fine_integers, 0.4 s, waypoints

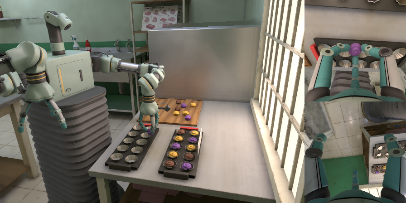R 332 -322 278, 0 0 -100, 37 93 0, 142, tips 0 -82 147, 71 41 147, -71 41 147. L 489 107 87, 0 0 -100, 76 -65 0, 31, tips 0 25 146, 21 -11 146, -20 -11 146. Base. Camera 1075 -744 623, -52 78 -35, 84 54 -5
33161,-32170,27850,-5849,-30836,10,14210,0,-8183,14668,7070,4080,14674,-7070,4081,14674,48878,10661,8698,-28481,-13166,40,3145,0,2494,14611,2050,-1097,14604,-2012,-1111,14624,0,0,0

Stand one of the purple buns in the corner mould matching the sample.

33145,-32189,27845,-5846,-30830,18,14210,0,-8180,14669,7068,4079,14675,-7068,4079,14675,49745,-3228,8496,-28513,-13177,23,1662,0,2288,14540,1675,-919,14492,-1655,-947,14486,9,-2,-1
